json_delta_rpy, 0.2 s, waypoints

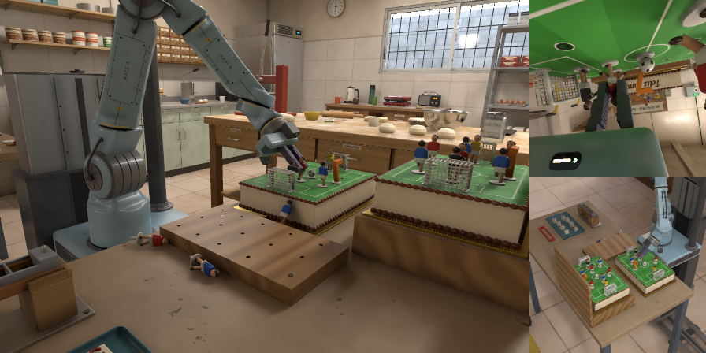R 435 252 104, 74 0 -67, 0 100 0, 12. Base. Camera 864 -382 286, -62 73 -27, 76 65 1

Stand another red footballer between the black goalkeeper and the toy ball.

{"arm": {"position": {"x": -0.2, "y": -0.5, "z": 0.0}}, "base": {"forward": 0.0, "left": 0.5, "turn_left": 0.0}}
